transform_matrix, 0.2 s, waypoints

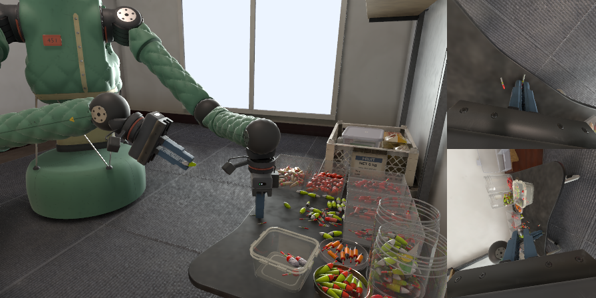R 918 290 456, 50 71 -50, -23 -45 -86, 10. L 906 484 282, 0 0 -100, -92 38 0, 3. Camera 1546 153 684, -90 32 -30, 34 94 -1
right matrix: 0.834 -0.233 0.500 0.918 -0.549 -0.446 0.707 0.290 0.058 -0.864 -0.500 0.456; gripper: 0.010
left matrix: -0.381 -0.925 -0.004 0.906 -0.925 0.381 0.000 0.484 0.002 0.003 -1.000 0.282; gripper: 0.003

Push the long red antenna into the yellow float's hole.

right matrix: 0.836 -0.233 0.496 0.918 -0.545 -0.448 0.709 0.292 0.057 -0.863 -0.501 0.454; gripper: 0.000
left matrix: -0.380 -0.925 -0.005 0.904 -0.925 0.380 0.001 0.485 0.001 0.005 -1.000 0.285; gripper: 0.000
